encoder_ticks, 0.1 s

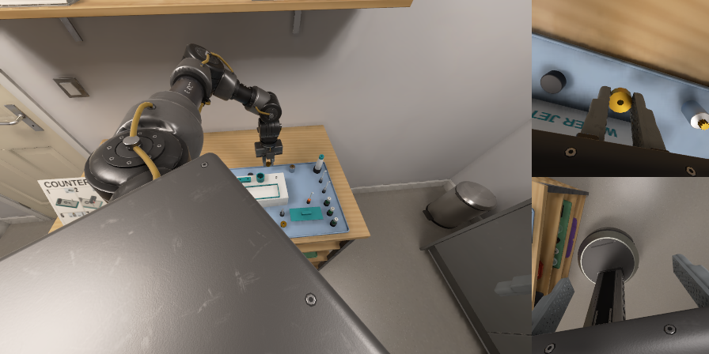R joints 125 33 -105 130 -74 25 -173, 409 -207 392, 0 0 -100, 0 -100 0, 110. L joints 82 59 -119 89 -54 -4 2, 456 494 64, 0 1 -100, 88 -47 0, 23. Torso joints 897. Base. Head 52 54. Camera 96 57 733, 37 46 -81, 78 -62 0
3469,2419,849,3531,1207,2330,84,110,2984,2721,692,3062,1432,2005,2067,23,897,0,0,2048,2634,2661

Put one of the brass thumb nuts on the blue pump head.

3469,2419,849,3531,1207,2330,85,110,2986,2809,705,3132,1418,1983,2143,15,897,0,0,2048,2633,2661
